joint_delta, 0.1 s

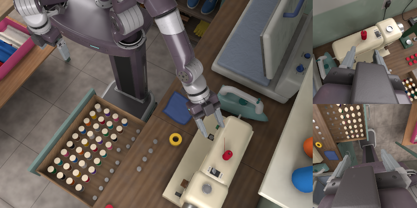R joints -41 10 -10 127 0 53 41, 286 10 1296, 0 0 -100, 0 -100 0, 94. L joints 64 2 41 93 21 1 -32, 286 641 1256, 31 61 -73, 82 -57 -13, 55. Torso joints 916. Camera 647 612 2099, -38 -19 -91, -46 89 0

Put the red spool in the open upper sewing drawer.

R499502498499500500501500 L494446689318585500489497
